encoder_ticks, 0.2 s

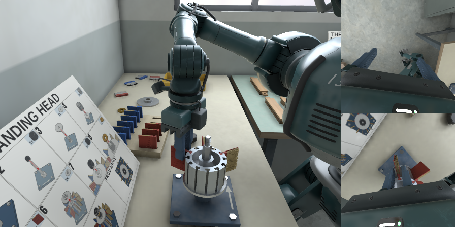R joints 113 19 -102 105 -70 81 -57, 386 -23 119, 0 -1 -100, -65 -76 1, 19. L joints 140 25 66 116 50 70 94, -4 561 175, -1 0 -100, 84 -54 -1, 110. Torso joints 284. Base. Camera 472 428 449, -11 -88 -45, -99 12 0
3328,2267,886,3247,1248,2973,1394,19,3640,2334,2804,3367,2615,2840,3117,110,284,0,0,2048

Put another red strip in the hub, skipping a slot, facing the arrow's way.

3337,2267,895,3239,1259,2984,1389,19,3640,2335,2804,3367,2615,2840,3117,110,284,0,0,2048
